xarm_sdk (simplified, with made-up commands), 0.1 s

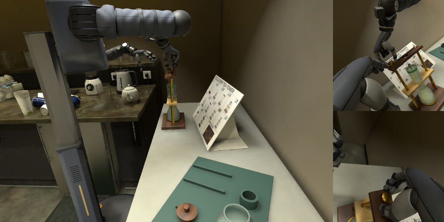R 510 115 1183, -1 -1 -100, 92 40 -1, 31, tips 15 24 124, 24 70 125, 6 70 125, -10 40 65, -21 38 58. L 405 255 1191, 20 -52 -83, -53 65 -54, 96, tips 15 12 123, 21 -106 124, 4 -106 125, -13 -107 122, -28 -104 102. Camera 27 -992 1383, 34 86 -37, 92 -39 -7
right.set_servo_cartesian([510.0, 115.0, 1182.5, -179.5, 0.1, 113.6])
right.set_gripper_position(276)
right.move_thumb(14.8, 23.7, 124.3)
right.move_index(23.5, 69.5, 125.4)
right.move_middle(5.7, 70.2, 125.3)
right.move_ring(-9.9, 39.7, 65.1)
right.move_little(-21.2, 38.4, 58.3)
left.set_servo_cartesian([405.0, 255.1, 1190.6, -146.8, -8.5, -146.1])
left.set_gripper_position(850)
left.move_thumb(15.1, 12.0, 123.1)
left.move_index(21.1, -105.7, 124.2)
left.move_middle(4.0, -106.2, 125.3)
left.move_ring(-12.5, -106.9, 121.5)
left.move_little(-28.1, -104.4, 102.2)

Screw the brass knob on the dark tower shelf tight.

right.set_servo_cartesian([511.1, 115.7, 1183.5, -179.9, 0.2, 137.6])
right.set_gripper_position(275)
right.move_thumb(14.9, 24.1, 124.3)
right.move_index(23.5, 69.6, 125.4)
right.move_middle(5.7, 70.3, 125.3)
right.move_ring(-10.0, 39.7, 65.1)
right.move_little(-21.1, 39.3, 59.1)
left.set_servo_cartesian([405.2, 256.5, 1190.5, -146.8, -8.5, -146.1])
